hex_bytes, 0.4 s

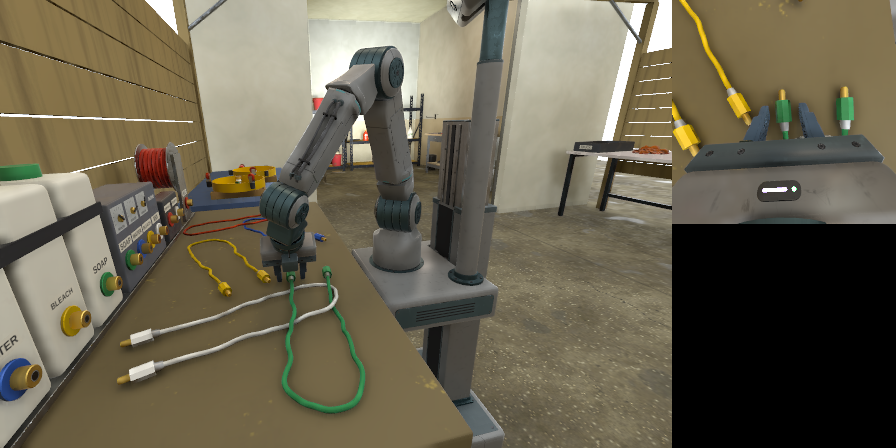R -115 333 636, -8 87 49, 98 -1 18, 42. Base. Camera 350, -1 32 95, 100 3 0

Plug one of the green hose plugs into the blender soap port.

7FC7FE8088008008009DE800800800
